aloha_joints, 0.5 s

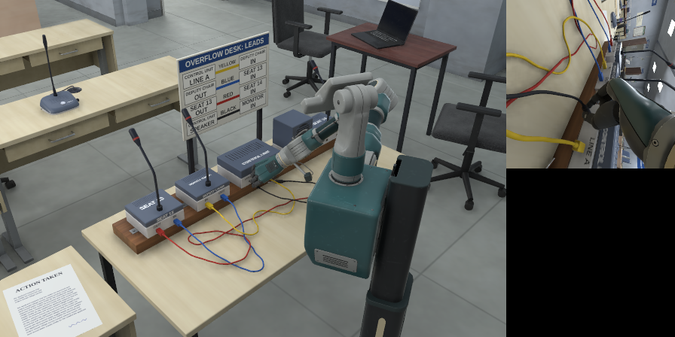R joints 4 102 -45 109 21 9 8, 447 -416 66, 56 -26 -78, 43 90 1, 1, tips 17 36 124, 16 58 125, 7 45 63, -10 43 55, -22 42 50. Torso joints 649. Base. Camera -131 993 1128, 32 -77 -55, -92 -39 0
[0.064, 1.776, -0.784, 1.905, 0.363, 0.157, 0.138, 0.01, 0.017, 0.036, 0.124, 0.016, 0.058, 0.125, 0.007, 0.045, 0.063, -0.010, 0.043, 0.055, -0.022, 0.042, 0.050, 0.649, 0.000, 0.000, 0.000]

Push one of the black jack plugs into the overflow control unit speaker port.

[0.064, 1.775, -0.785, 1.904, 0.363, 0.157, 0.139, 0.00, 0.018, 0.063, 0.112, 0.020, 0.032, 0.113, 0.007, 0.045, 0.063, -0.011, 0.043, 0.056, -0.022, 0.042, 0.050, 0.649, 0.000, 0.000, 0.001]
